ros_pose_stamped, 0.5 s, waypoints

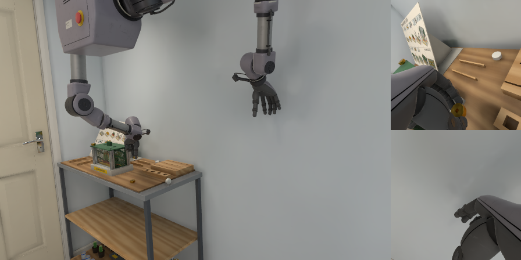R 487 -387 366, 0 0 -100, 100 0 0, 96, tips 15 -12 123, 26 105 124, 5 106 125, -16 106 122, -40 102 103. L 338 329 112, 0 0 -100, -44 -90 0, 20, tips 15 -29 124, 22 -64 126, 5 -63 126, -12 -43 56, -28 -40 51. Base. Camera -472 -864 453, 74 66 -14, 66 -75 -4
right_pose: {position: {x: 0.4868, y: -0.3866, z: 0.3658}, orientation: {x: -0.707, y: -0.707, z: 0.000, w: 0.000}}
right_gripper: {position: 0.0960}
right_thumb: {thumb_x: 0.0150, thumb_y: -0.0121, thumb_z: 0.1231}
right_index: {index_x: 0.0259, index_y: 0.1054, index_z: 0.1244}
right_middle: {middle_x: 0.0050, middle_y: 0.1063, middle_z: 0.1253}
right_ring: {ring_x: -0.0161, ring_y: 0.1062, ring_z: 0.1217}
right_little: {little_x: -0.0397, little_y: 0.1020, little_z: 0.1032}
left_pose: {position: {x: 0.3384, y: 0.3289, z: 0.1116}, orientation: {x: 0.974, y: -0.228, z: 0.000, w: 0.002}}
left_gripper: {position: 0.0197}
left_thumb: {thumb_x: 0.0151, thumb_y: -0.0289, thumb_z: 0.1243}
left_index: {index_x: 0.0220, index_y: -0.0639, index_z: 0.1257}
left_middle: {middle_x: 0.0050, middle_y: -0.0634, middle_z: 0.1257}
left_ring: {ring_x: -0.0118, ring_y: -0.0427, ring_z: 0.0555}
left_little: {little_x: -0.0276, little_y: -0.0396, little_z: 0.0512}
base: {forward: 0.0000, left: 0.0000, turn_left: 0.000}

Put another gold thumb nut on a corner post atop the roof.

right_pose: {position: {x: 0.4868, y: -0.3865, z: 0.3658}, orientation: {x: -0.707, y: -0.707, z: 0.000, w: 0.000}}
left_pose: {position: {x: 0.3371, y: 0.3645, z: 0.1855}, orientation: {x: 0.998, y: 0.063, z: 0.000, w: 0.001}}
left_gripper: {position: 0.0044}
left_thumb: {thumb_x: 0.0160, thumb_y: -0.0399, thumb_z: 0.1214}
left_index: {index_x: 0.0219, index_y: -0.0575, index_z: 0.1243}
left_middle: {middle_x: 0.0050, middle_y: -0.0581, middle_z: 0.1234}
left_ring: {ring_x: -0.0116, ring_y: -0.0424, ring_z: 0.0555}
left_little: {little_x: -0.0275, little_y: -0.0399, little_z: 0.0506}
base: {forward: 0.0001, left: 0.0000, turn_left: 0.000}
